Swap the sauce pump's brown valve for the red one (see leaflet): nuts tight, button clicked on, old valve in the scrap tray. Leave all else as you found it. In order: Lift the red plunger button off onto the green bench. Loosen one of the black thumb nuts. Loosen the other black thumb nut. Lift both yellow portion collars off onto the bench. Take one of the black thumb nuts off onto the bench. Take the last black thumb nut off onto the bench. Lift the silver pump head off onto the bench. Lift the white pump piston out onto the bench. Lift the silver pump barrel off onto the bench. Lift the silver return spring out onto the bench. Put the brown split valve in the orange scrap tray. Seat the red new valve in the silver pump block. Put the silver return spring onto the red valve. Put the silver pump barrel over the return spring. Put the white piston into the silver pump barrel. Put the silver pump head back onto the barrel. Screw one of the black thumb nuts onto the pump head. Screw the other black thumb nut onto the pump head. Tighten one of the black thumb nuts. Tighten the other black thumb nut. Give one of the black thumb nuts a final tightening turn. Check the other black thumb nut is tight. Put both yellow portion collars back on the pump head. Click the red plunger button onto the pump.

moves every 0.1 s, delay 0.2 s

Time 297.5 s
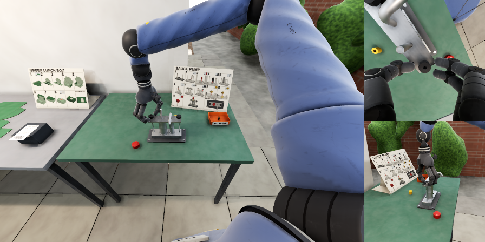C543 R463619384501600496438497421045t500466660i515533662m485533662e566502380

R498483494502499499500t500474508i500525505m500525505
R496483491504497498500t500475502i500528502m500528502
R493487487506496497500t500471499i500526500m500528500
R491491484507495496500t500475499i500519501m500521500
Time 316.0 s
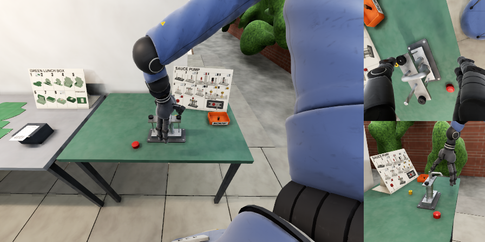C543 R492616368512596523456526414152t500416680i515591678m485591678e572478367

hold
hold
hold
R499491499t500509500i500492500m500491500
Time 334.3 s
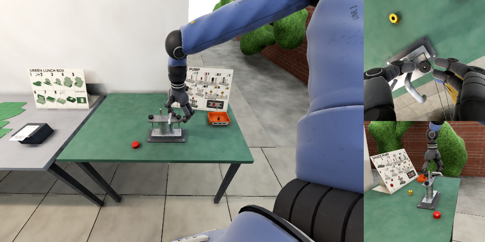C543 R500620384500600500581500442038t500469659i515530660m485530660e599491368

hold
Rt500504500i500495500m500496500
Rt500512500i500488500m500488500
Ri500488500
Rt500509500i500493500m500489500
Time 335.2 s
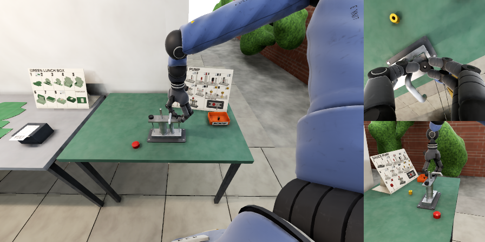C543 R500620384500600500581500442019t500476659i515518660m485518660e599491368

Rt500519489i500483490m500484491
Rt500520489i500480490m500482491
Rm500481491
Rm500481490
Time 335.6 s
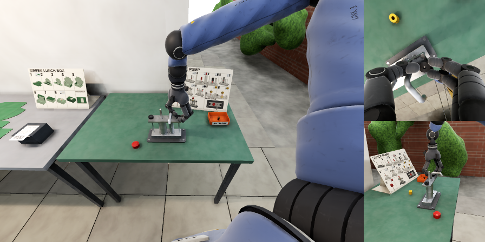C543 R500620384500600500581500442016t500479657i515517659m485517659e599491368

Rt500519489i500481489m500482490
R499499499501503500500t500516491i500484490m500485491
R499499499501519500500t500515492i500485491m500486492
R499499500500537500500t500514493i500486492m500486493e505508503
R499499499500546500500t500513494i500487493m500486493
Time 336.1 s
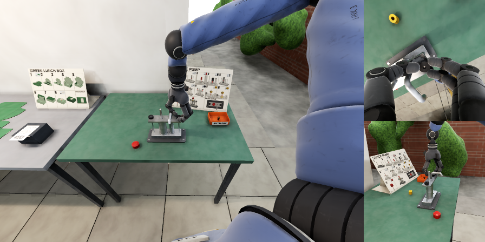C543 R500620384500600500580500440015t500479657i515516660m485517660e599491368

R499499499501545500500t500512494e505509503
R499500499501535500500i500488493
R499500498500523500500i500489493
R498500498500518500500t500511495m500484492
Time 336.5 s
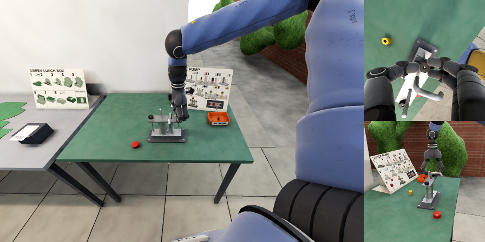C543 R500620384500600500531500405015t500479657i515515661m485519661e600493369

R498499498500517500500i500492494
R497499499500517500500e500502501
R497499499500516499500i500494496
R497499499501510499500
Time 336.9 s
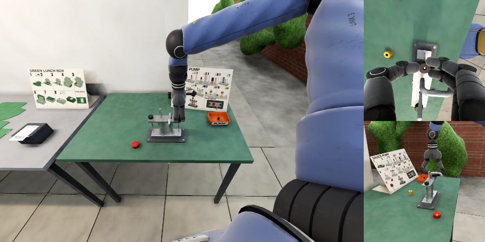C543 R500620384500600500502500400014t500479657i515512660m485519661e601495370

Rt500510495i500497497
Ri500498498m500484492
Rt500509496
R499499499500500500500i500499498m500485492
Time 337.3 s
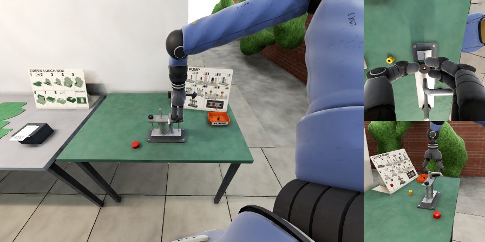C543 R501620384500600500489500401014t500479658i515510659m485520661e601495370

hold
Ri500499499
hold
R500499499500500500500
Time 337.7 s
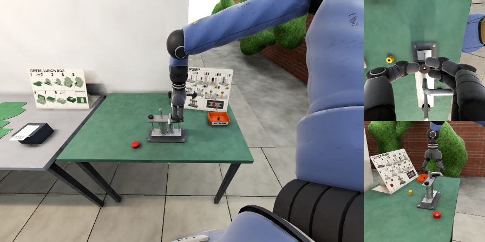C543 R501620384499600500490500401014t500479658i515510658m485520661e602495370

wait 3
Rt500508496
Rt500504498i500500499m500492496
Rt500499500i500501500m500499500
Rt500498500i500502500m500501500
Rt500497500i500503500m500503500
Rt500496500i500504500m500504500
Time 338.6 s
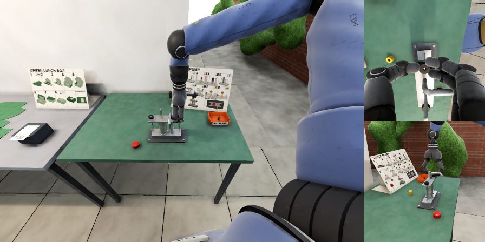C543 R501620384499600500490500400014t500479658i515511658m485520661e603495370

R499499498t500492500i500515500m500508499
Rt500493501i500520501m500509499
Ri500515501m500505499
R499498499i500506502
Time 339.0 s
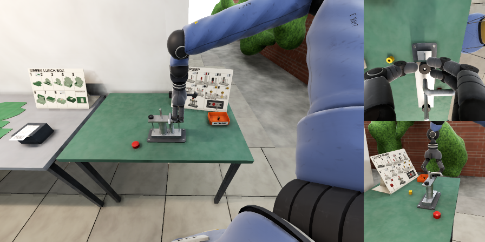C543 R501620384499600500490500401025t500473658i515516658m485525661e602495369

Ri500500501
Rm500499500
hold
hold
R498490499500502499500t500501500
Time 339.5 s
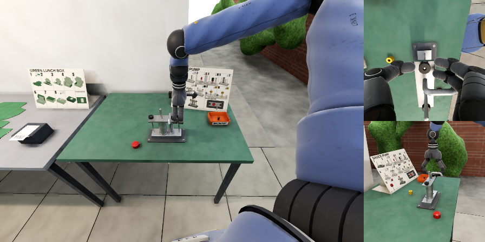C543 R501620384499600500490500401039t500469659i515530660m485530660e602495370

R497478500t500503499i500498499m500498499
R496465500500501500500t500501500i500499500m500499500
R498458501e504481487
R498468512500499499500
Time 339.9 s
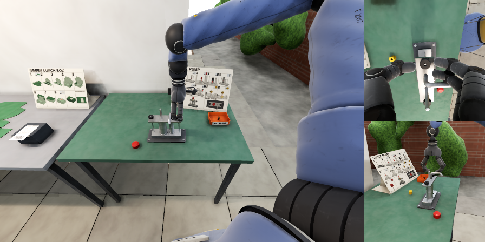C543 R500613384500600500488500401036t500470658i515529660m485529660e602493368

R495485525500498499500
R493508536500497500500
R493524540500496500500e484515515
R493532539500496500500e482517516
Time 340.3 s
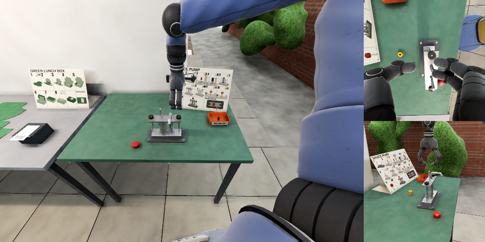C543 R499603393500600500490500401036t500470658i515529660m485529660e601487366

R493535535501497500500e483520517
R495538532502497500500e484524518
R495540529502497500500e485526517
R495543527e484528517
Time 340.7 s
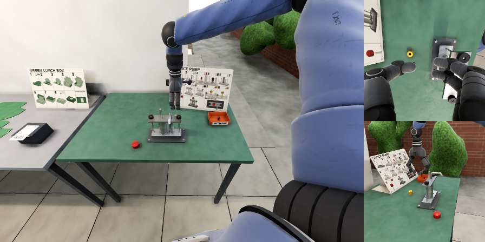C543 R496618410501600499495499400036t500470658i515529660m485528660e593494372

R495544524501498501500e487531517
R496543518501498501500e495541518
R498538511e499539515
R500525504502499500500e500523508
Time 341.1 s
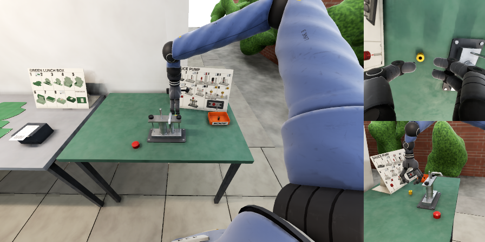C543 R494638422501600499499499400036t500470658i515529660m485528660e585505379

R499509499
hold
hold
hold
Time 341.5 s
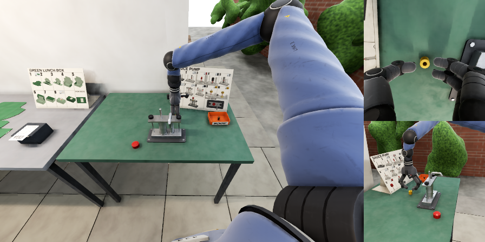C543 R494647424501600500500500400036t500470658i515529660m485528660e584515383

hold
R498505500
R497510499
R497514499500500501500
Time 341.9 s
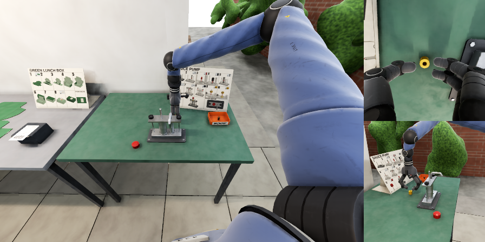C543 R494647424500600500500500400036t500470658i515529660m485528660e585515383

R499515499e503519505
R500511499e504521505
R500505499e503518504
Re502509502
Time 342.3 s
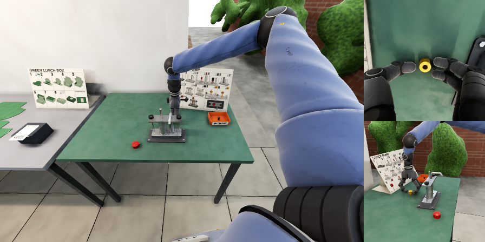C543 R493654424500600500500500400036t500470658i515529660m485528660e584520385

R500499498
hold
hold
Rt500503500i500496500m500496500
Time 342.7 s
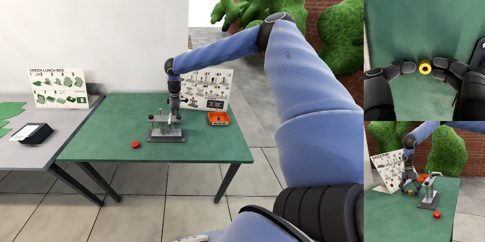C543 R493655424500600500500500400036t500470658i515529660m485528660e585524385

Rt500511500i500488500m500488500
Rt500511500i500488500m500488500
Rt500509500i500495500m500495500
Rt500495500
Rt500499498i500497498m500497498
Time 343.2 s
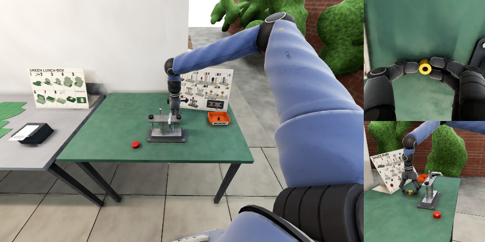C543 R493655424500600500500500400019t500478659i515520660m485519660e585524385

Rt500504495i500492496m500492496
Rt500513494i500488495m500488495
R499497499t500511495
R499490499t500511495i500490496m500490496
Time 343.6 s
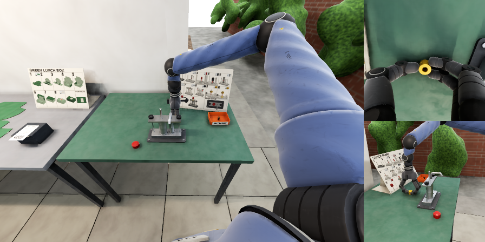C543 R493655424500600500500500400016t500478657i515517659m485516659e585524385

R500481499i500489495
R499467497
R498456495
R497452493
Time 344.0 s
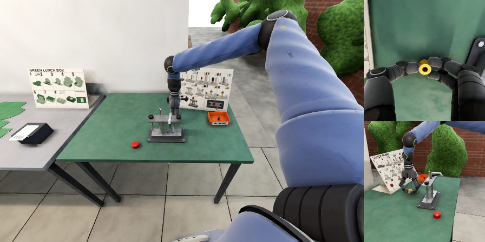C543 R493651424500600500500500400015t500479658i515516660m485515659e586522384

R495452490e499475492
R493452486e498474491
R492454482e497478492
R490457476e494471489
